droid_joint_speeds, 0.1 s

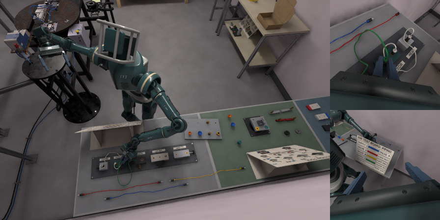R joints 62 79 -8 116 -49 87 -35, 330 -261 1361, 35 74 -58, 93 -19 32, 110. L joints 73 73 -104 116 23 -37 70, 495 306 943, 70 -11 -70, -16 -99 0, 12. Torso joints 480. Base. Camera 527 656 2099, -40 -27 -88, -59 81 3

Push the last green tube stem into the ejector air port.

[0.00, 0.00, 0.00, 0.00, 0.00, 0.00, 0.00, 0.00, -0.06, -0.02, 0.01, -0.04, -0.08, 0.03, 0.06, 1.00, 0.000, 0.000, 0.000, 0.00]
